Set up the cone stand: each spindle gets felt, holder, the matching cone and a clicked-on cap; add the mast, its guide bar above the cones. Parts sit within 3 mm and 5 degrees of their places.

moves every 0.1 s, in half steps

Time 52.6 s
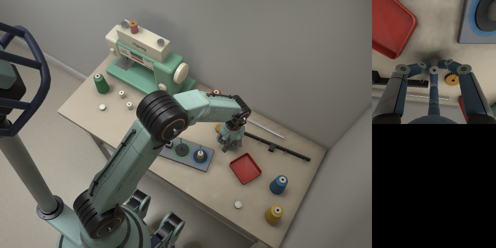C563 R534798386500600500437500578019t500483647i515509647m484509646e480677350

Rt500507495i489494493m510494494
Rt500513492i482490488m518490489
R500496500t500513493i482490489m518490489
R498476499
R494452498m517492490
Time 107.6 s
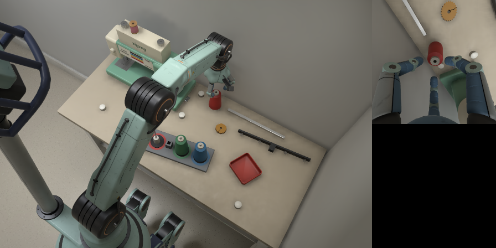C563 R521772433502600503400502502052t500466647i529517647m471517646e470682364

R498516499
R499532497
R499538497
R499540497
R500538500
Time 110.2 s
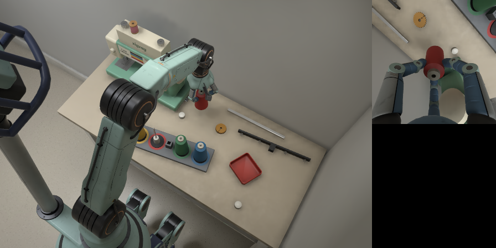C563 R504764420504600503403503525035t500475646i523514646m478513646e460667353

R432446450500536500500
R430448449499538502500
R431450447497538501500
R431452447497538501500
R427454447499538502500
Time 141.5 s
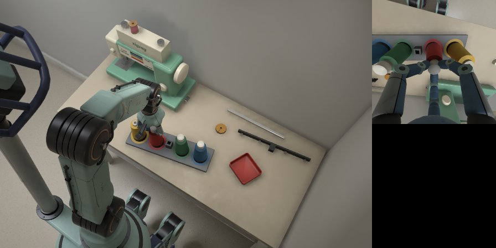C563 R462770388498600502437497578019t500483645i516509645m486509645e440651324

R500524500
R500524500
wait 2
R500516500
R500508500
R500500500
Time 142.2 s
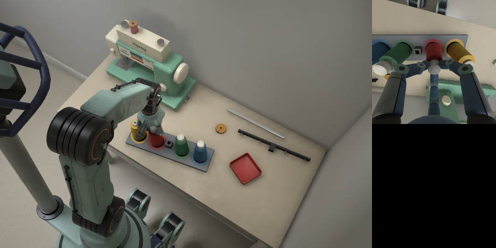C563 R462770388498600502437497578019t500483645i516509645m487508645e440651324

R500494500
R501494498
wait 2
Rt500512495i485491492m515491492
Rt500501500i499500500m501500500
Rt500498500i502501500m498501500
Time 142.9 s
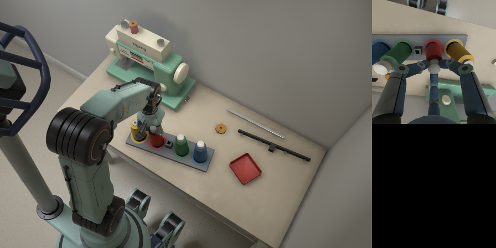C563 R462769388497600502437497578022t500481647i517510646m485509646e440651324

Rt500496500i503502500m497502500
R500498500t500494500i505502500m494503500
Rt500494500i505503500m493503500
Ri503502500m495502500
hold
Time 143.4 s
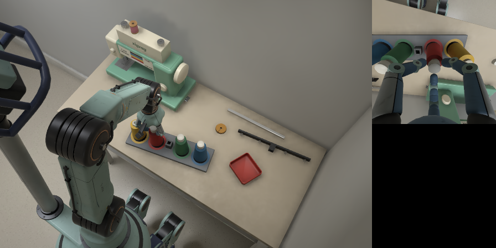C563 R462769388498600502437497578036t500474646i523513646m478513646e440650323

hold
hold
R497486501
R497464503
R479454513
R451456534
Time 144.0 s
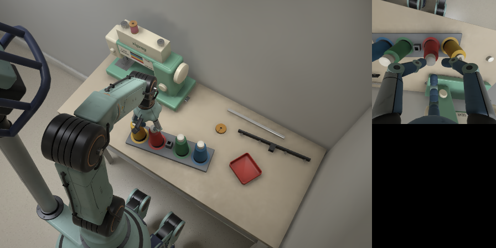C563 R458761390498600502437497578037t500474646i523513646m477513646e439650320

R430474548
R419498557500500500500
R416520560
R417530558500500500500
R417538558
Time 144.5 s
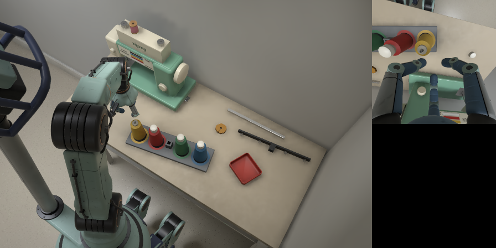C563 R438763404499600501437498578037t500474646i523513646m477513646e439652330

R419542557500500500500
R420544555
R421548553500500500500
R425552553
R425556553
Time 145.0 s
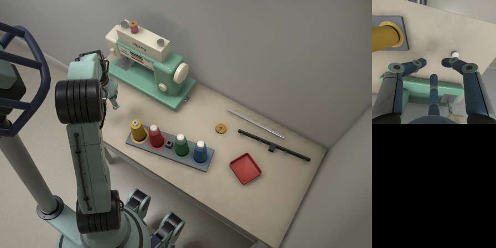C563 R417775419500600500437500578037t500474646i523513646m477513646e433660351

R429558550502500501500
R432564547
R447562538500500500500
R467556523
R485540511
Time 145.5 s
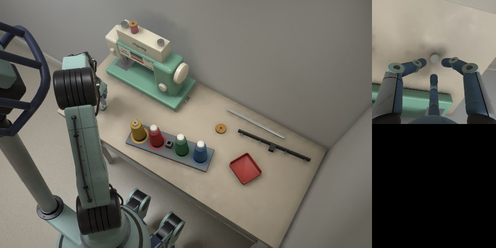C563 R400793430500600499437501578037t500474646i523513646m477513646e424672368

R497516503502500501500
hold
hold
R500500500
R498508499
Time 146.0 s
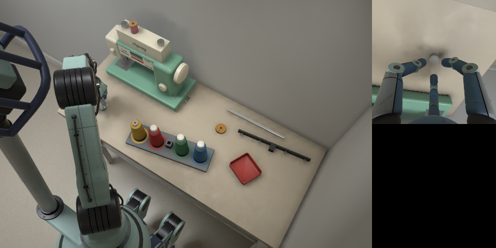C563 R400794430500600500437500578037t500474646i523513646m477513646e424673369

R498522495
R498532495
R499536497
R501528498
R500512500
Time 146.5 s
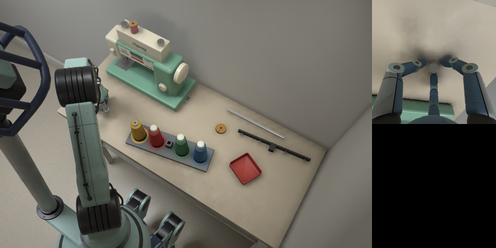C563 R400801429500600500437500578037t500474646i523513646m477513646e423676372

hold
hold
Rt500504500i497498500m503498500
hold
Rt500504500i497498500
Rt500504500i497498500m503498500
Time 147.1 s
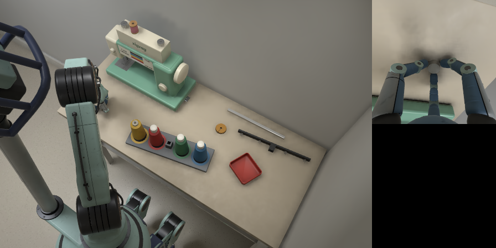C563 R400801429500600500437500578030t500477646i520512646m480511646e422676372

Rt500504500i497498500m503499500
Rt500504500i496498500m503499500
Rt500504500m503498500
Rt500499500i501500500m503498500
Rt500508496i490494495m510494495
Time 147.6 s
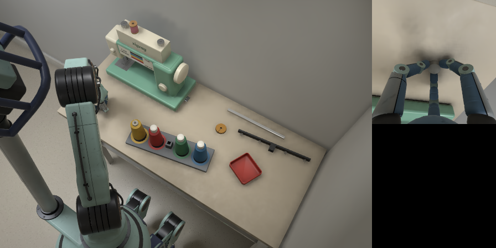C563 R400801429500600500437500578024t500481647i518510647m483510647e423676372

Rt500517491i479487487m520489487
Rt500518491i477487486m521488487
Rt500516492i479489488m518490489
R501486498
R503460499i480489488
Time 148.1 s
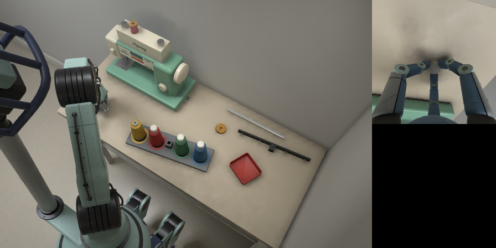C563 R400799429500600500437500578020t500483646i516509646m485509645e423676371

R514436488
R532418475
R549414460
R562422450t500518491i477487486m521488487
R568432446t500520489i475485483m523486484
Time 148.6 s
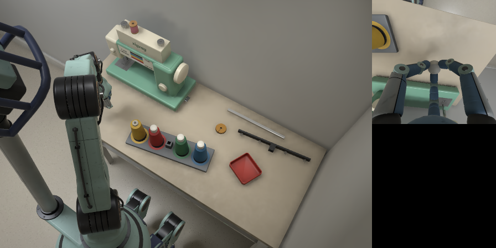C563 R412778420500600501437499578020t500483646i516509646m485509645e430663356

R574438442t500522487i472484480m526485482
R577444441
R578450439
R578456438
R584462435
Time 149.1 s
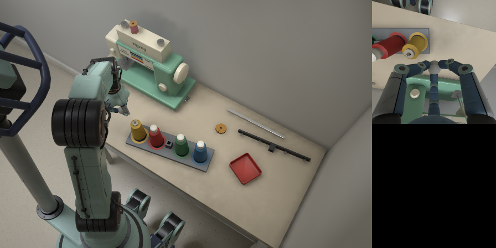C563 R433764403499600501437499578020t500483645i516509645m485509645e438653333

R574480442
R553502457
R532512475
hold
R503502499
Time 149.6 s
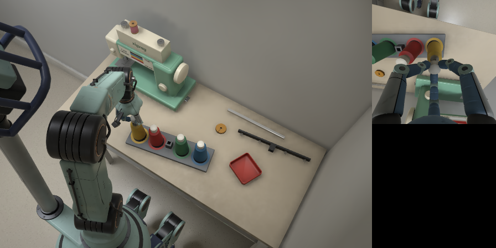C563 R443764395500600501437499578020t500483645i516509645m485509645e439650324

hold
hold
R501508498
R499516497
R499520497499500502500
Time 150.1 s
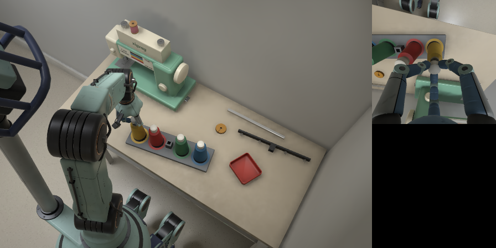C563 R443766395500600500437500578020t500483645i516509645m485509645e439651325

R500518500
R500518500
R500518500
R500518500
R500518500
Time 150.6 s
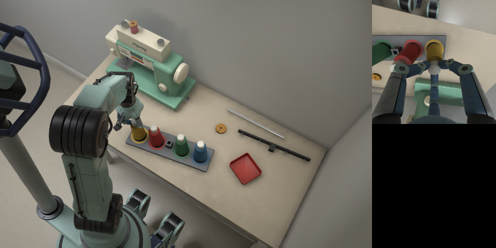C563 R443770395499600500437499578019t500483645i516509645m485510645e440651327

R500522500t500521488i473484481m524483482
R500528500m525484483
hold
hold
R501516498
R501508498
